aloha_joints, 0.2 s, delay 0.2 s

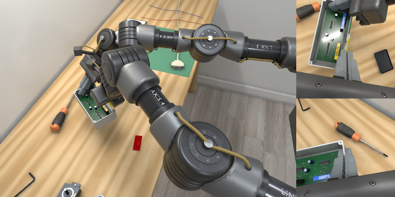R joints 98 -3 -126 15 -31 46 -84, 844 -88 114, 47 49 -73, 75 -66 4, 2. L joints 104 -3 -86 44 -71 6 -80, 718 -37 159, 37 -37 -85, -66 -75 4, 1. Torso joints 568. Camera 458 441 747, 17 -64 -75, -97 -24 -1
[1.822, -0.047, -1.507, 0.776, -1.237, 0.106, -1.398, 0.01, 1.706, -0.046, -2.203, 0.259, -0.541, 0.810, -1.467, 0.02, 0.568]

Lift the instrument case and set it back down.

[1.807, -0.035, -1.501, 0.814, -1.226, 0.073, -1.374, 0.00, 1.707, -0.044, -2.199, 0.262, -0.546, 0.809, -1.470, 0.00, 0.568]
